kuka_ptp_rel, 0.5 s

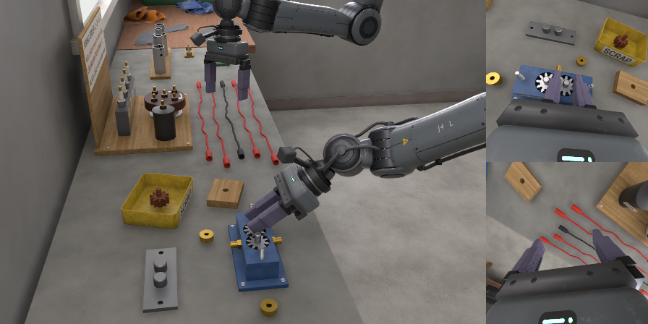R joints 10 -6 -25 95 25 -103 128, 459 -47 1030, 2 15 -99, 80 -60 -7, 94. L joints -13 50 -51 103 39 -32 -131, 383 335 921, 77 13 -62, 17 -99 0, 25. Torso joints 726. Base. Camera 385 1055 1465, 3 -87 -50, -100 -3 0

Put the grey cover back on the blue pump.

L: PTP_REL {A1 1.20, A2 3.64, A3 2.43, A4 3.04, A5 -3.78, A6 -2.50, A7 2.82}
L: GRIP(65.1)
